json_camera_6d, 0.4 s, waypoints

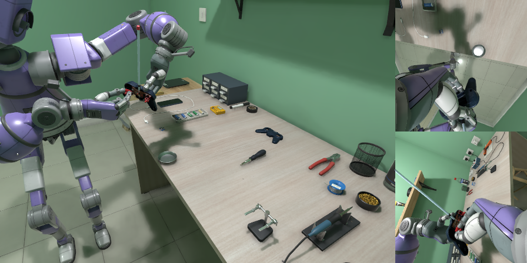R -229 -122 729, 46 -59 67, 85 50 -15, 0, tips 15 36 124, 17 57 125, 6 44 69, -10 40 61. L -171 -124 751, -41 73 -55, 25 -49 -83, 37, tips 15 -18 124, 21 -64 125, 4 -76 125, -12 -76 122. Camera 550, 1 -86 -50
{"right": {"position": [-0.229, -0.122, 0.729], "rotation": [0.247, -0.639, -0.728, 0.854, 0.498, -0.148], "gripper": 0.000, "thumb": [0.015, 0.036, 0.124], "index": [0.017, 0.057, 0.125], "middle": [0.006, 0.044, 0.069], "ring": [-0.010, 0.040, 0.061]}, "left": {"position": [-0.171, -0.124, 0.751], "rotation": [0.877, 0.480, -0.020, 0.250, -0.492, -0.834], "gripper": 0.037, "thumb": [0.015, -0.018, 0.124], "index": [0.021, -0.064, 0.125], "middle": [0.004, -0.076, 0.125], "ring": [-0.012, -0.076, 0.122]}}

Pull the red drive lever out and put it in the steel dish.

{"right": {"position": [-0.242, -0.099, 0.710], "rotation": [0.246, -0.639, -0.728, 0.855, 0.497, -0.147], "gripper": 0.000, "thumb": [0.016, 0.045, 0.121], "index": [0.018, 0.048, 0.122], "middle": [0.006, 0.044, 0.064], "ring": [-0.010, 0.041, 0.057]}, "left": {"position": [-0.170, -0.125, 0.751], "rotation": [0.877, 0.480, -0.020, 0.250, -0.492, -0.834], "gripper": 0.022, "thumb": [0.015, -0.049, 0.115], "index": [0.021, -0.055, 0.122], "middle": [0.004, -0.061, 0.121], "ring": [-0.012, -0.070, 0.121]}}
